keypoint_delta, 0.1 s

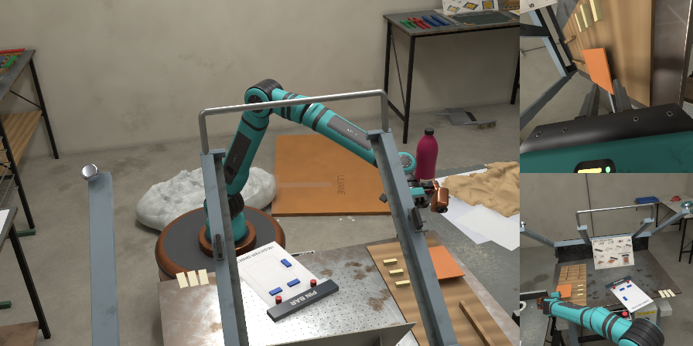R 438 1023 1397, 13 53 -84, -9 85 53, 26. Base. Camera 1090, -3 49 87, 100 6 0

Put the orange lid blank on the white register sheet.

R498504493 B500500500
